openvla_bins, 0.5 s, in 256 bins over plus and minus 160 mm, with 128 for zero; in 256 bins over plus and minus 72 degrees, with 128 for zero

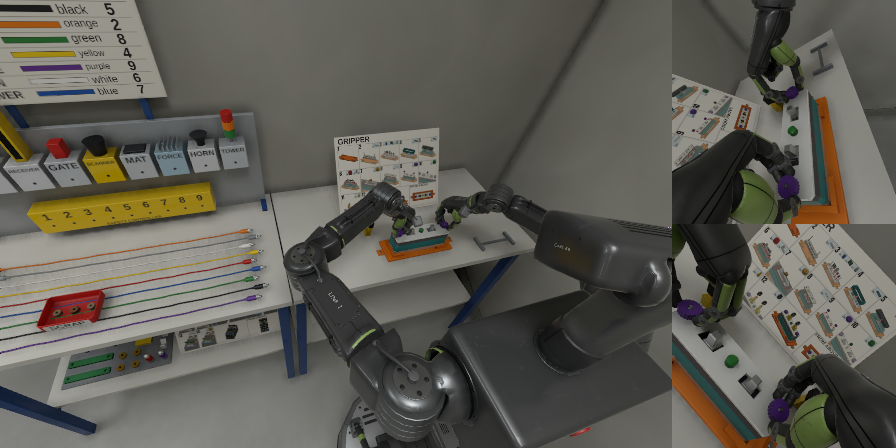R 374 -1 1029, -5 68 73, -51 -65 57, 20, tips 14 29 124, 24 64 125, 6 63 125, -10 40 59, -21 40 53. L 208 26 987, -7 70 71, -75 44 -50, 19, tips 16 -29 124, 24 -63 125, 7 -64 125, -10 -41 59, -21 -40 53. Base. Camera 815, 7 -69 -72

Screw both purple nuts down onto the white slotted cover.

128 128 128 125 166 169 17 127 117 131 129 134 129 128 133 130 128 128 128 127 128 128 129 128 128 125 167 168 46 128 139 131 129 122 130 128 122 130 128 128 128 128 128 128 128 128 128
